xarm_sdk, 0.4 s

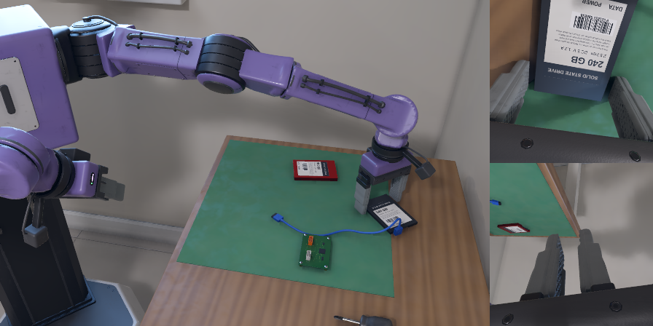R 357 154 170, -31 62 -72, -74 -63 -22, 19. L 502 671 13, 1 0 -100, -13 -99 -1, 83. Camera 989 17 669, -68 44 -59, 54 84 0
right.set_servo_cartesian([356.7, 154.2, 169.6, -162.9, 41.1, -38.3])
right.set_gripper_position(170)
left.set_servo_cartesian([502.0, 670.8, 13.3, -179.7, -0.3, -7.2])
left.set_gripper_position(748)

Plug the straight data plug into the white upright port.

right.set_servo_cartesian([356.6, 154.1, 169.6, -162.9, 41.1, -38.3])
left.set_servo_cartesian([499.9, 663.7, 35.0, -179.6, -0.1, -7.7])
